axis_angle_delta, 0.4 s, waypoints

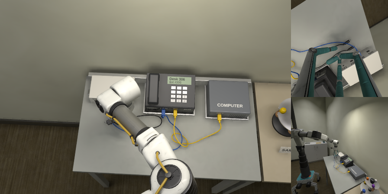R 624 -114 74, -4 16 -99, 72 69 8, 32, tips 0 -15 199, -32 -19 155, -13 8 200. Base. Camera 267 -347 1248, 38 12 -92, 29 -96 -1

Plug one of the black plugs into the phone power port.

position: 0.4 2.4 -5.5; rotation: -0.95 -0.22 0.23 9.6; thumb: 0.0 0.0 0.0; index: -0.1 0.0 -0.3; middle: 0.0 0.0 0.0
base: 0.0 0.0 0.0
